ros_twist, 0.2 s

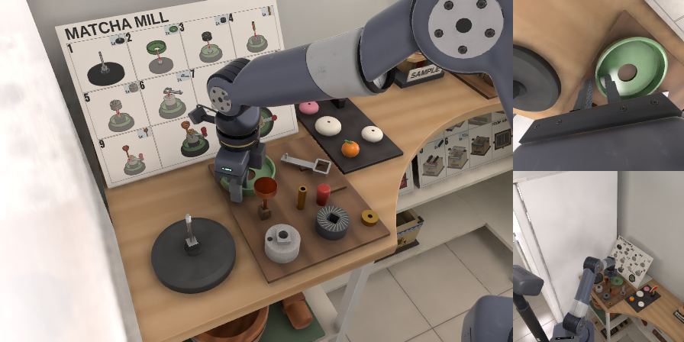R 547 -264 27, 0 0 -100, -15 -99 0, 24. Camera 453 244 596, 9 -70 -71, -99 -14 1

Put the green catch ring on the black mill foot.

twist: {linear: {x: 0.003, y: -0.001, z: 0.000}, angular: {x: 0.00, y: 0.00, z: 0.00}}
gripper: {position: 0.000}
